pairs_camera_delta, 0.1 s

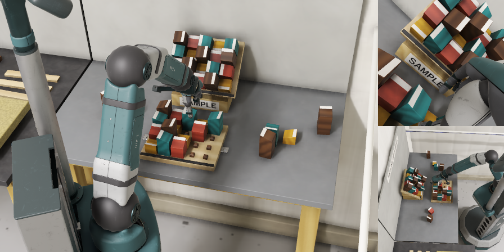R 16 -60 1817, 8 74 67, 33 -65 68, 36, tips 15 13 124, 14 83 125, 6 44 67. Base. Camera 1270, -4 -75 -66

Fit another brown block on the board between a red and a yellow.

position x=+43 y=+5 z=-25 rotation rx=+4.8 ry=+6.4 rz=+11.6 grip=+1 thumb thumb_x=+0 thumb_y=-2 thumb_z=+0 index index_x=+0 index_y=-1 index_z=+0 middle middle_x=+0 middle_y=+0 middle_z=+5
